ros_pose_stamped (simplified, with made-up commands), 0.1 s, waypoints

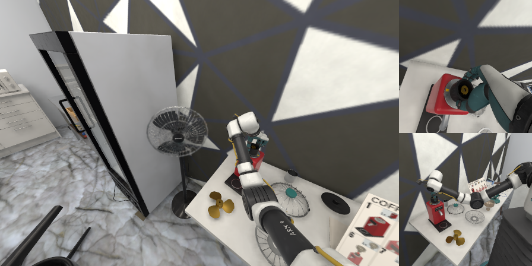R 557 -449 246, 0 1 -100, 21 -98 0, 52, tips 15 13 124, 25 79 125, 7 81 125, -10 42 56, -22 42 51. Base. Camera 85 -24 725, 80 -20 -57, -24 -97 0
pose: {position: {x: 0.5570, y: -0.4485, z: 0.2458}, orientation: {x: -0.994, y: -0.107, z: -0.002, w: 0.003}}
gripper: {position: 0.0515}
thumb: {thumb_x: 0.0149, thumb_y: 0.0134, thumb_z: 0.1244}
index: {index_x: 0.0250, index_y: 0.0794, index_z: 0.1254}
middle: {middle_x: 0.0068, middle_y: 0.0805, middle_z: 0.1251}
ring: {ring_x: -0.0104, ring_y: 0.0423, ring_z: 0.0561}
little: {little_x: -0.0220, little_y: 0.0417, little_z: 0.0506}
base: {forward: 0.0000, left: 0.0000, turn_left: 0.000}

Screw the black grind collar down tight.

pose: {position: {x: 0.5553, y: -0.4501, z: 0.2450}, orientation: {x: -0.999, y: 0.039, z: 0.001, w: 0.000}}
gripper: {position: 0.0373}
thumb: {thumb_x: 0.0168, thumb_y: 0.0374, thumb_z: 0.1203}
index: {index_x: 0.0225, index_y: 0.0670, index_z: 0.1243}
middle: {middle_x: 0.0063, middle_y: 0.0689, middle_z: 0.1229}
ring: {ring_x: -0.0107, ring_y: 0.0425, ring_z: 0.0560}
little: {little_x: -0.0216, little_y: 0.0417, little_z: 0.0504}
base: {forward: 0.0003, left: 0.0002, turn_left: 0.000}
